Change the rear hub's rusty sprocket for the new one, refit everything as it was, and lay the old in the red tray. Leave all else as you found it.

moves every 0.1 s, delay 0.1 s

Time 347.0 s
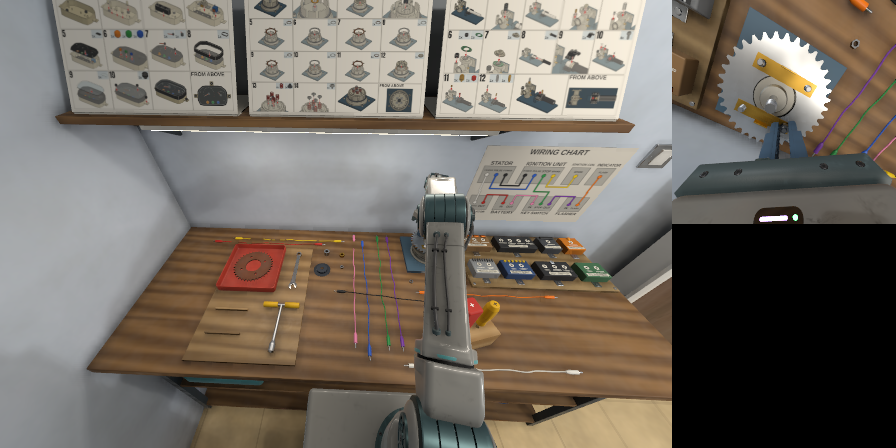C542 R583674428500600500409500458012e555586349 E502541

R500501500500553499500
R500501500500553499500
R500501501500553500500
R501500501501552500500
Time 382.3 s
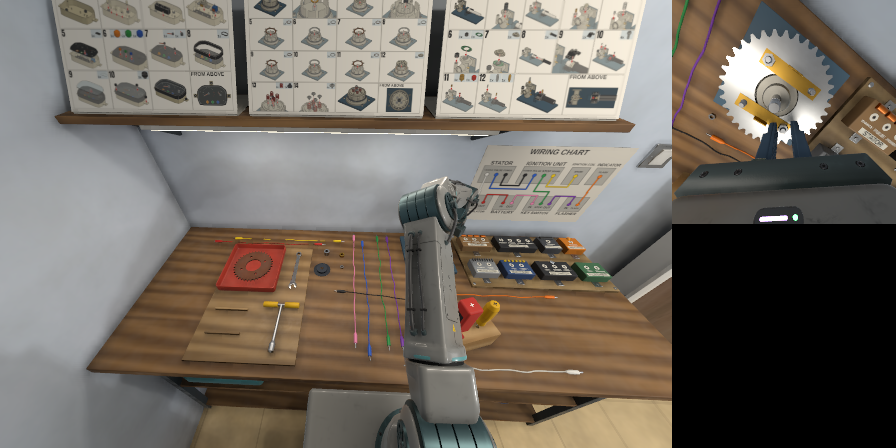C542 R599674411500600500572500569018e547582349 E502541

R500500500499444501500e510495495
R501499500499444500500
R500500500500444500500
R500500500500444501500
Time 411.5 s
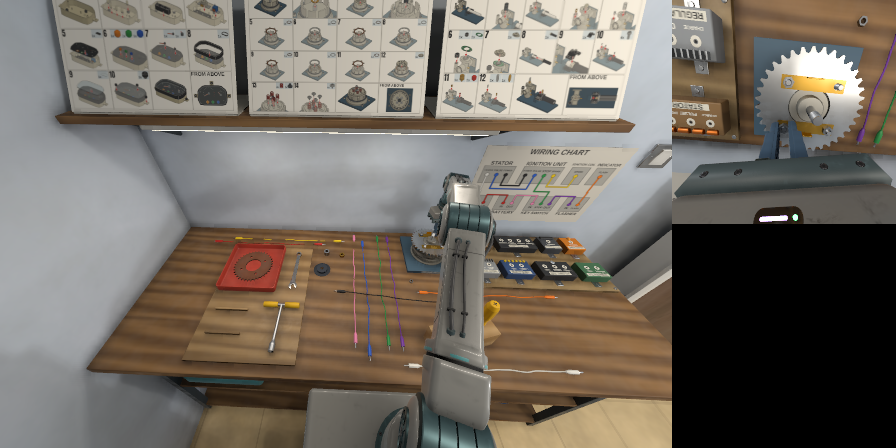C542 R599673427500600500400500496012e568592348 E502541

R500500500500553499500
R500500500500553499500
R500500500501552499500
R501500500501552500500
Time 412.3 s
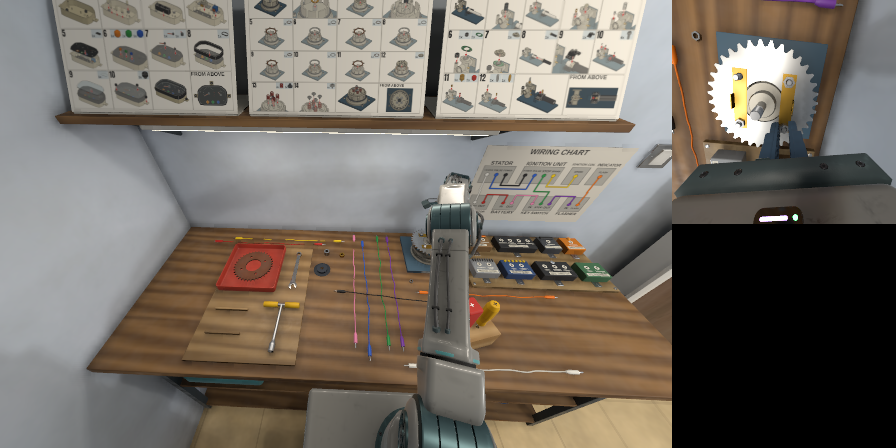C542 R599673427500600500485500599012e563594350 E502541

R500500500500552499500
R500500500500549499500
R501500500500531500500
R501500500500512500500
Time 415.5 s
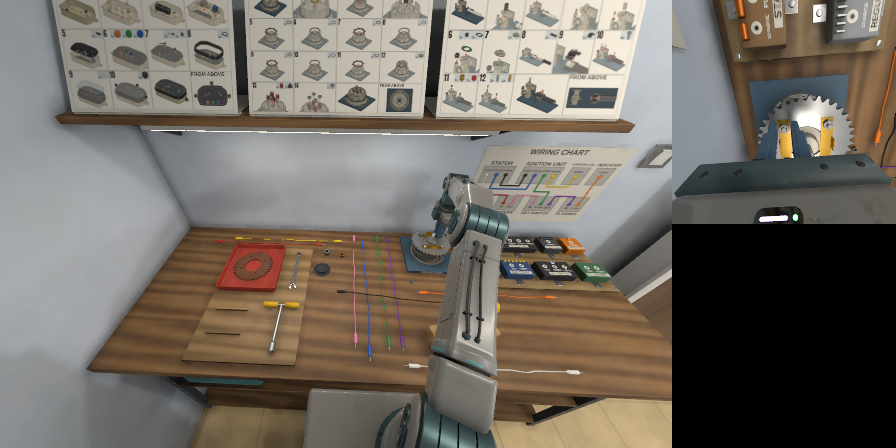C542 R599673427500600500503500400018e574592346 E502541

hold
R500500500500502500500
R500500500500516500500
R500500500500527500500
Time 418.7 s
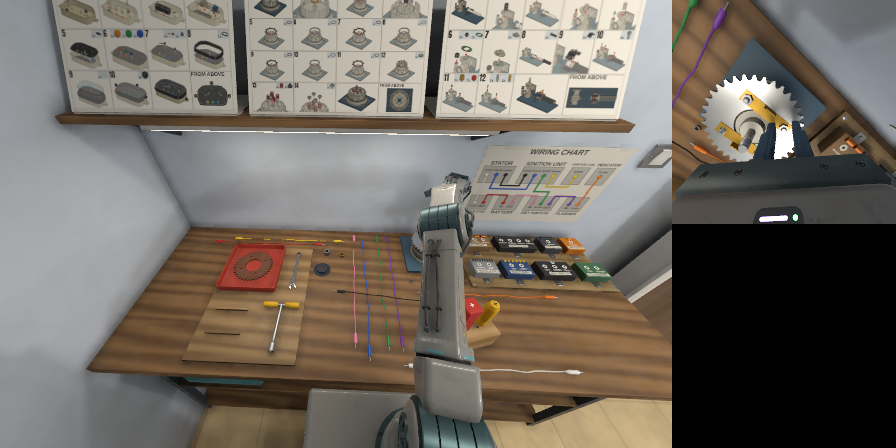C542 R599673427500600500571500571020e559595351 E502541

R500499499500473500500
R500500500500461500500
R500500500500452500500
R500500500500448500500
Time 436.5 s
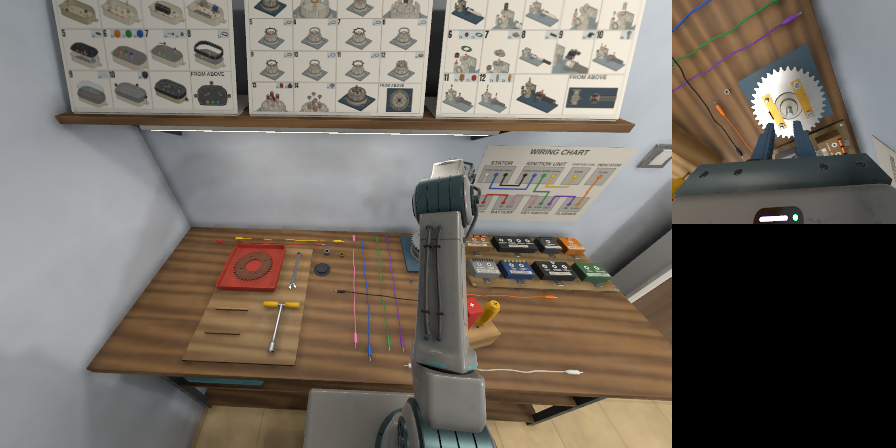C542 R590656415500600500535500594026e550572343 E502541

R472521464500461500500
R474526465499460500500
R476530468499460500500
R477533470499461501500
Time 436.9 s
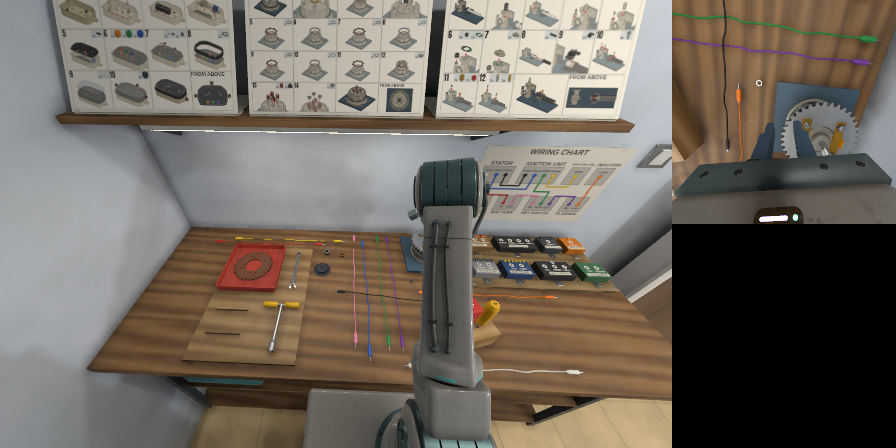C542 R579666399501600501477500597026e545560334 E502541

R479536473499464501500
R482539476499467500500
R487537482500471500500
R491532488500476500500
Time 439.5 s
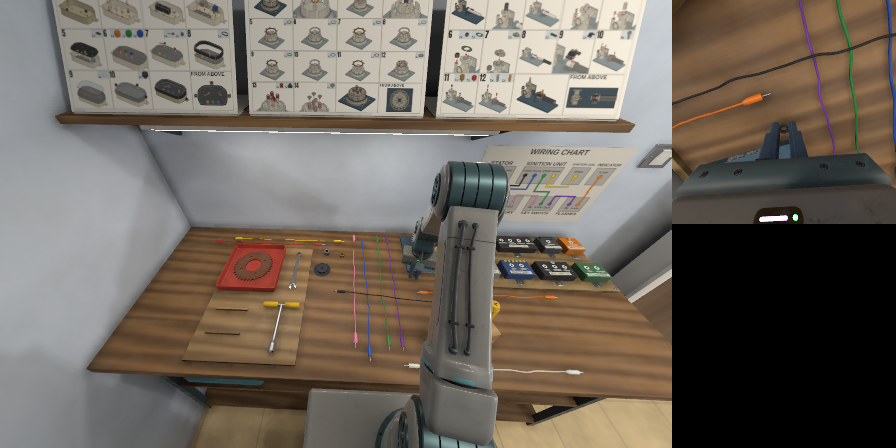C542 R569687387500600500402500519012e554560333 E502541

R507474512500449500500
R509475515500448500500
R510477517500448500500
R511480519499448500500
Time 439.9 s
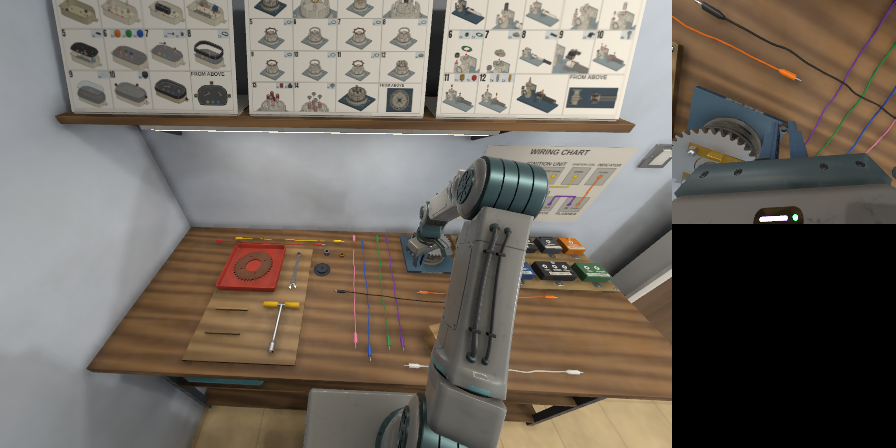C542 R572675392500600500416500446012e562557328 E502541

R512482520500448501500
R513483522500448501500
R513487523500448500500
R513492525500448500500
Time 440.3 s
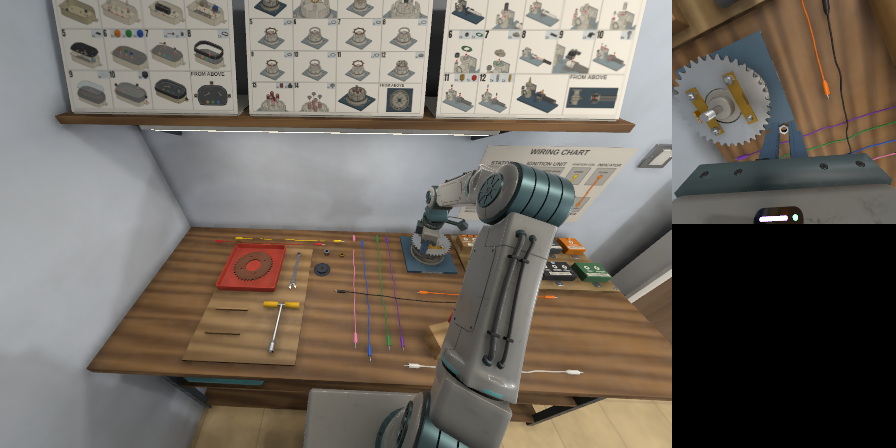C542 R577667401500600500477500403012e571560327 E502541

R513501522500449500500
R512508518500449500500
R507512512500450500500
R502512506500454500500
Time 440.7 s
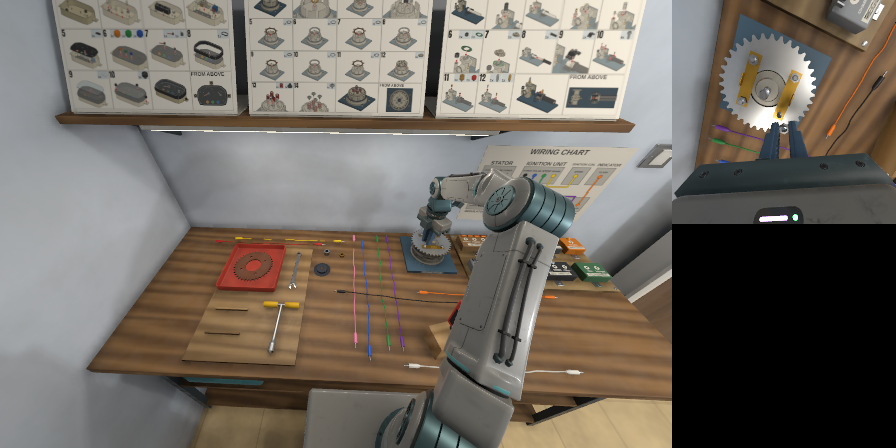C542 R582666410500600499551499414012e579570331 E502541

R500508502501471500500
R500503500501489500500
hold
hold
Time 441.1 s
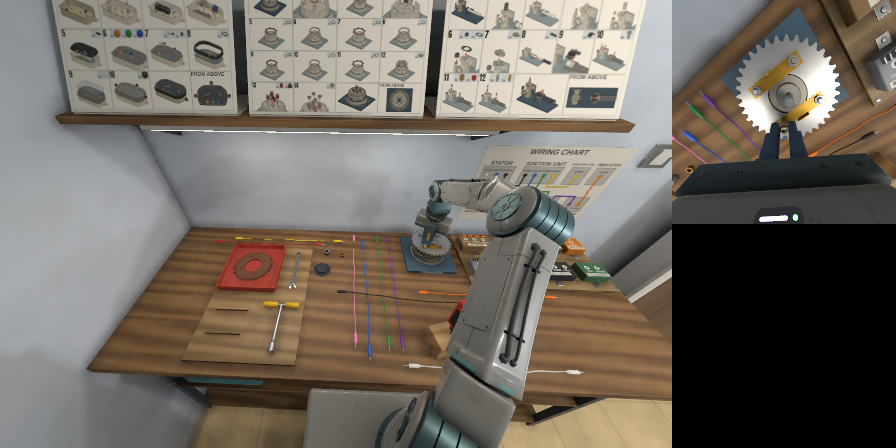C542 R583670412500600500583500444012e583574331 E502541

R500501500
R500503500
R500505500
R500506500
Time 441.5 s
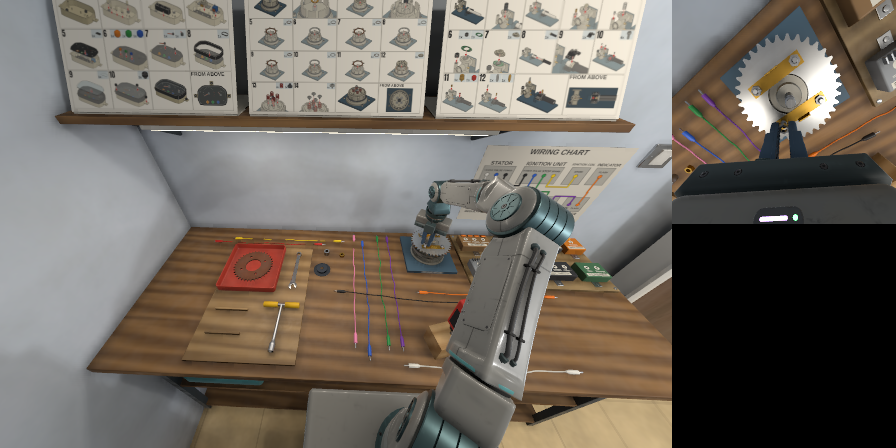C542 R583671412500600500583500444012e583574332 E502541

R500505500
hold
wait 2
R500501500
R500502500500504501500
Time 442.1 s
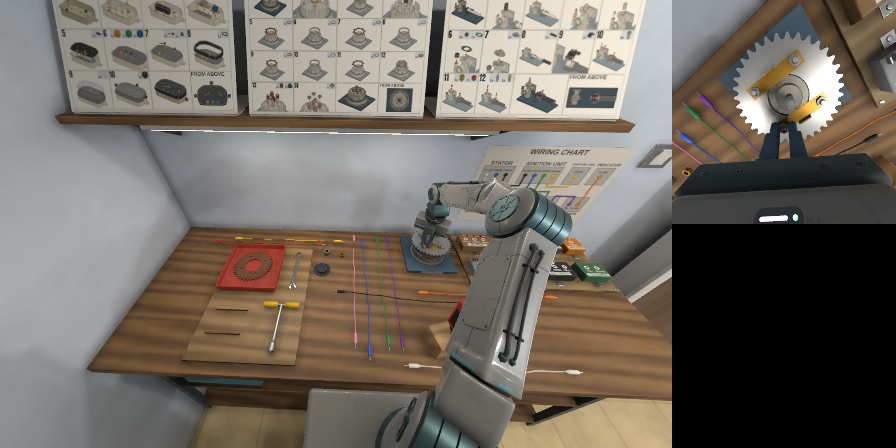C542 R583672412500600500583500444012e583575332 E502541

R500502500500522500500
R500501500500542500500
R499501500500552500500
R499501500500554500500
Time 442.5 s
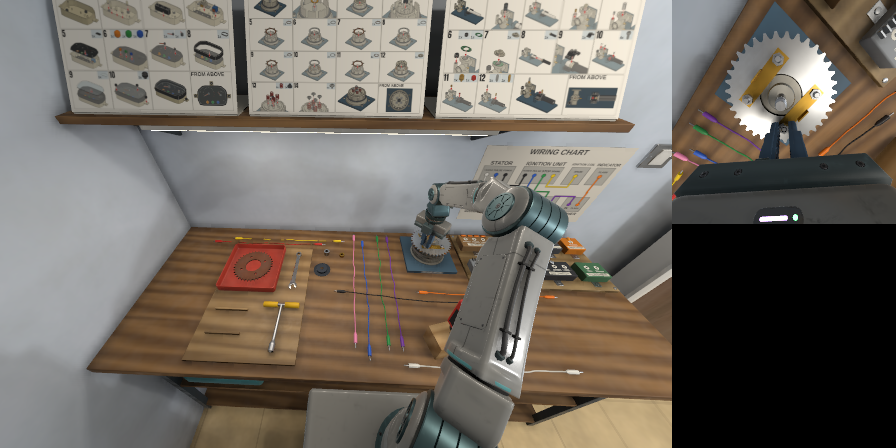C542 R583673412500600500561500421012e581574333 E502541

R499501500500555500500
R500501500500555500500
R500501500500554500500
R500501500500554499500
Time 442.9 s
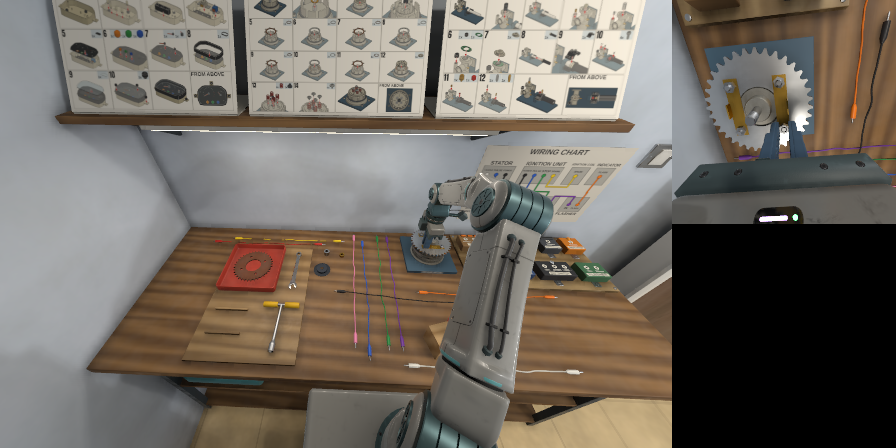C542 R583673412500600500485500401012e575572335 E502541

R500501501500554499500
R500501501500554500500
R500501501500554500500
R500501501500555500500
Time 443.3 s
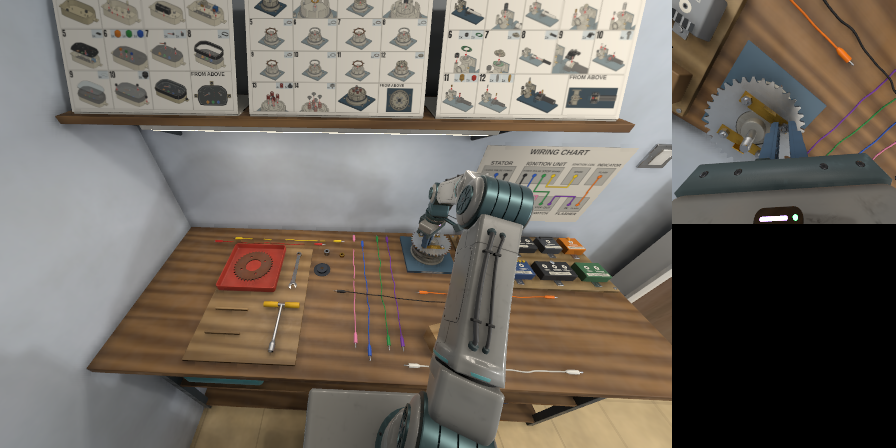C542 R583673412500600500419500442012e568570337 E502541

R500501501500555500500
R500501501500554499500
R500501501500554499500
R500501501501554499500
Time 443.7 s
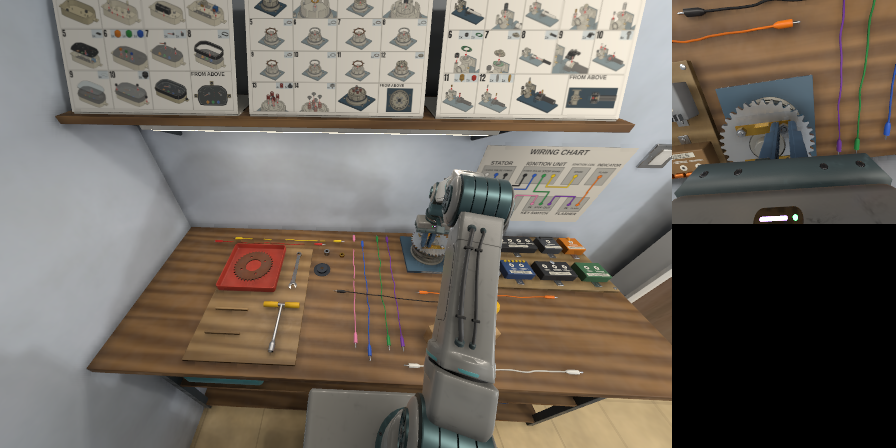C542 R583673412499600500400499509012e561570339 E502541

R500501501501554499500
R500501501500554500500
R500501501500554500500
R500501501500554500500
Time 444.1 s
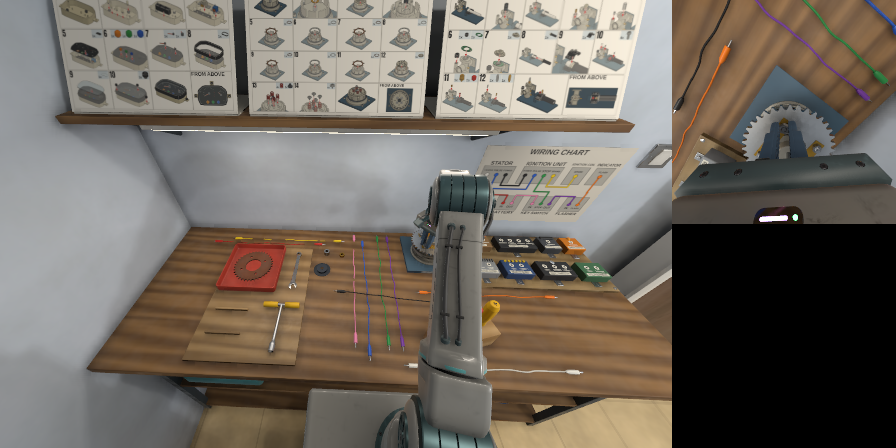C542 R583673412500600500445500584012e555570341 E502541

R500501501500554499500
R500501500500555499500
R501501500500555499500
R501501500500554500500
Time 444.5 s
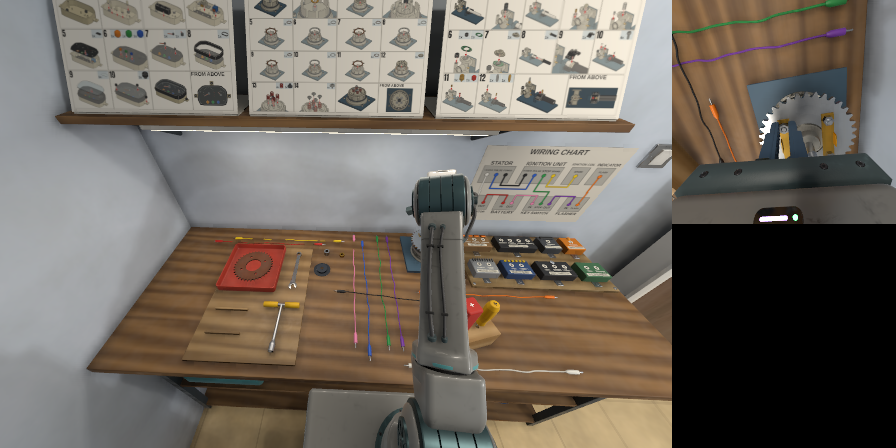C542 R583673412500600500523500597012e548572343 E502541

R501501500500554500500
R500501500500551499500
R500501500500532499500
hold
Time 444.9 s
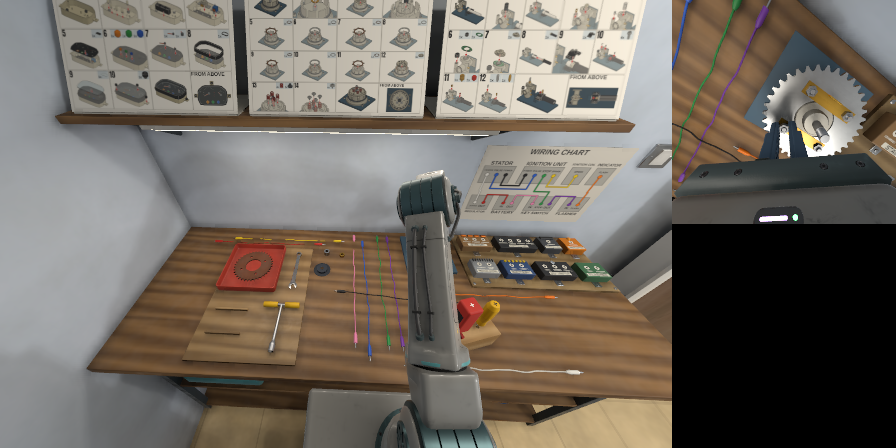C542 R583673412499600500580501560012e542575345 E502541

R500501500500502500500
hold
hold
R500501500500497500510
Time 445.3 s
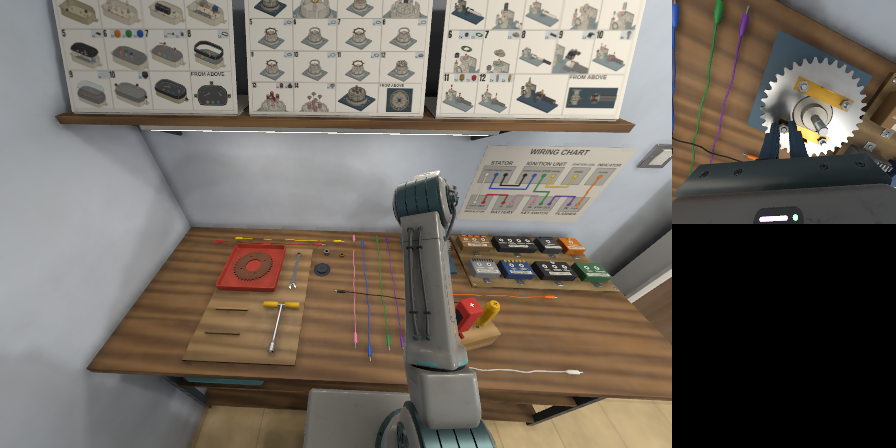C542 R583673412500600500590500543012e541575345 E502541

R500501500500493500506
R500501500500484500500
R501499500500473500500
R500499500500459500500
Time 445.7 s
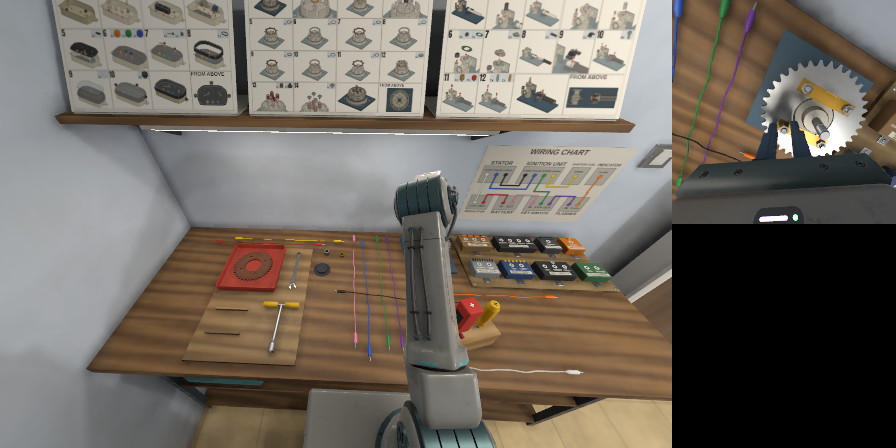C542 R583673412500600500584500554018e542575345 E502541

R501500500500449500500
R500500500500445500500
R500499500500445501500
R500499500500444501500
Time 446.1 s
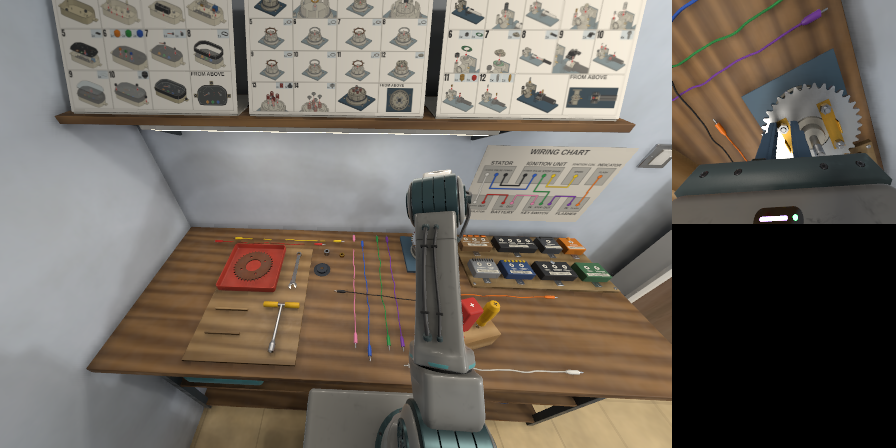C542 R583673412500600500531500595018e547572343 E502541

R500500500500444500500
R500500500500444500500
R500500500499444500500
R500500500499444500500
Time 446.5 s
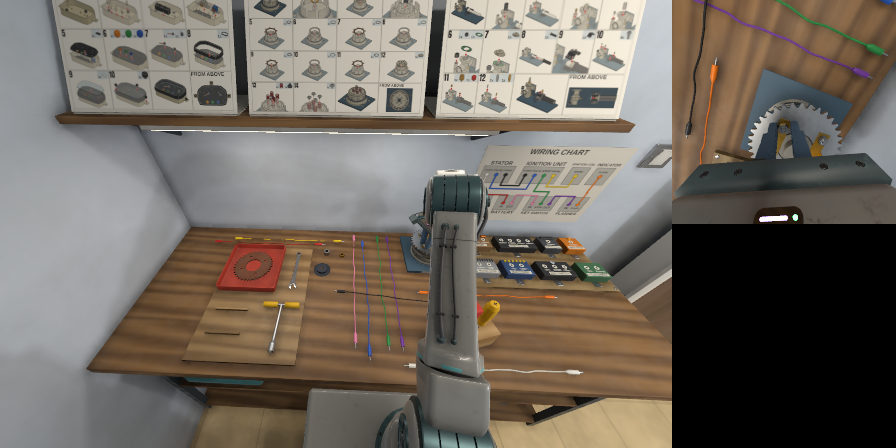C542 R583673412500600500451500587018e554571341 E502541

R500500500500444500500
R500499499500445501500
R500499499500445501500
R500500500500444500500
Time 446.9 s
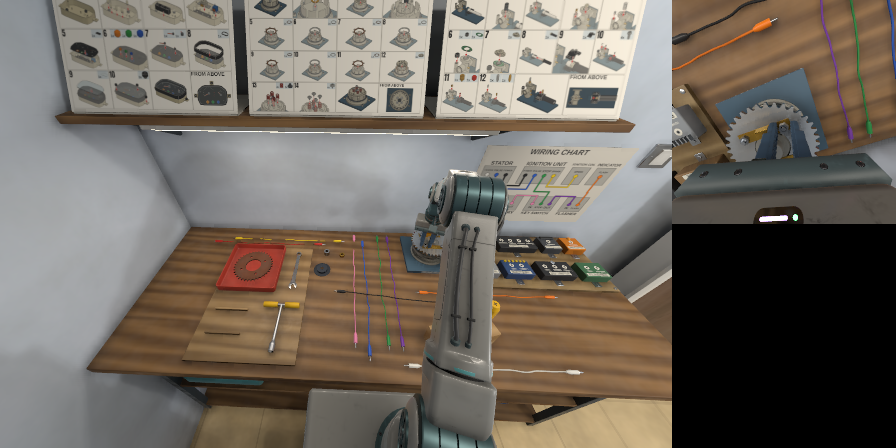C542 R583673412500600500405500532018e561570339 E502541

R500500500500444500500
R500500500500444500500
R500500500500444500500
R500500500499444500500
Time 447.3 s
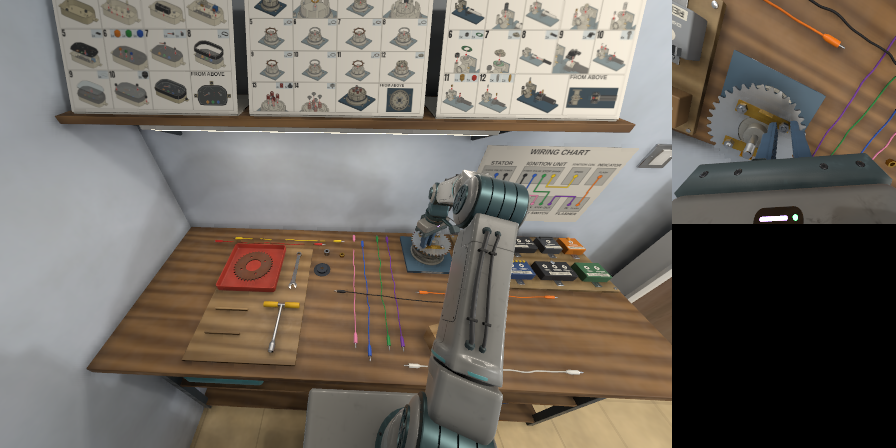C542 R583673412500600500418500443018e568570337 E502541

R500500500499444500500
R500500500500445500500
R500500500500445500500
R500500500500444500500
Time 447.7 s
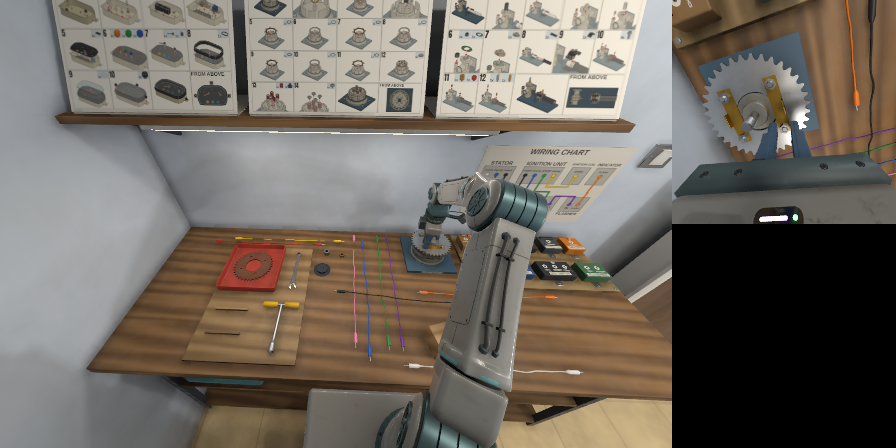C542 R583673412500600500476500403018e574572335 E502541

R500500500500446501500
R500500499500453501500
R500500500500462500500
R499500500500471500500
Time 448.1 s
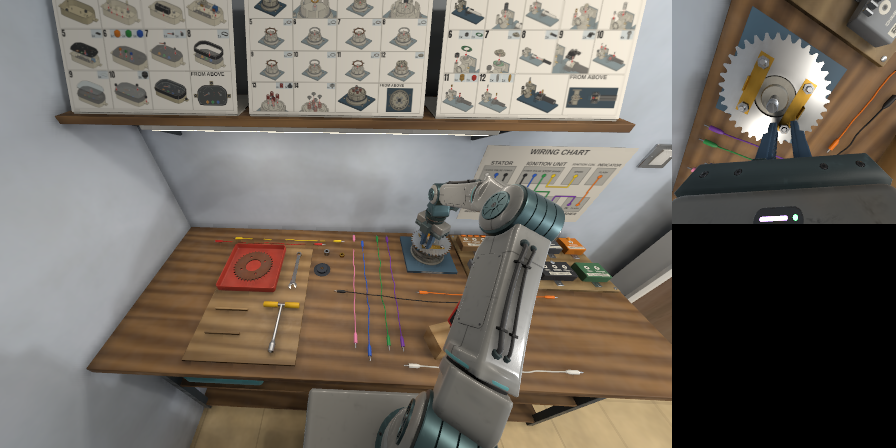C542 R583673412500600500559500419018e581574333 E502541

R499500500500478500482
hold
R500500501500502500500
R500500501500516500500
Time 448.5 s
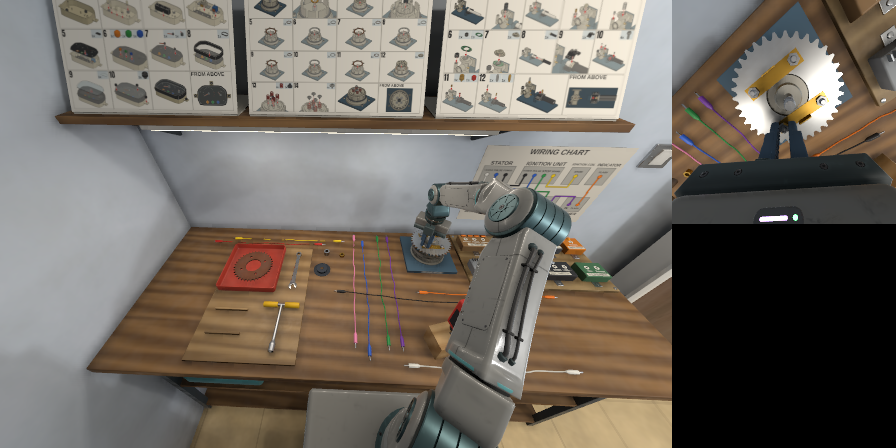C542 R583673412500600500582500443012e583575332 E502541

R500500500500527500500
R500500500500540500500
R500500500500551500500
R500500500501555499500
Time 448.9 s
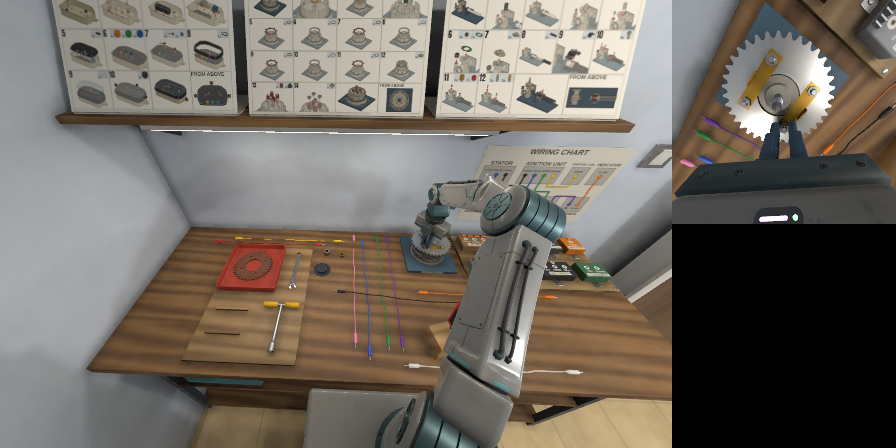C542 R583673412500600500563500422012e580574333 E502541

R500500500500556499500
R500500500500556500500
R500500500500556500500
R500500500500556500500
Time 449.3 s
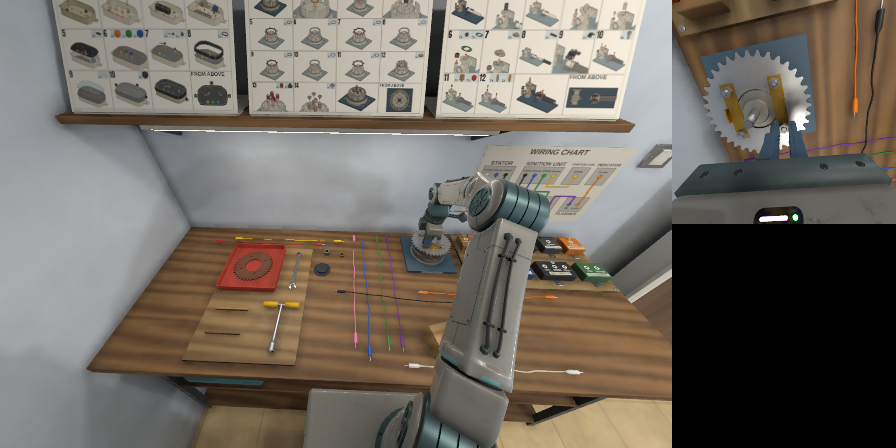C542 R583673412500600500476500403012e573571335 E502541

R500500500500556500500
R500500500500555499500
R500500500500555499500
R500500500500556500500
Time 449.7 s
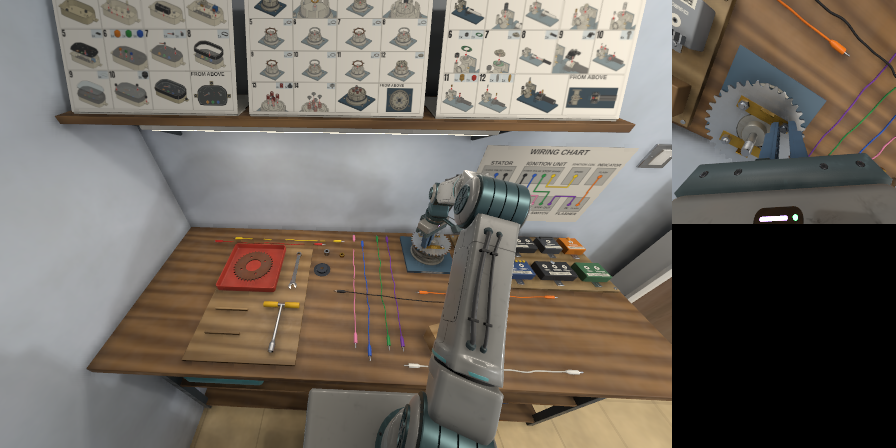C542 R583673412500600500418500443012e567570337 E502541

R500500500500556500500
R500500500500556500500
R500500500500556500500
R500500500500555499500
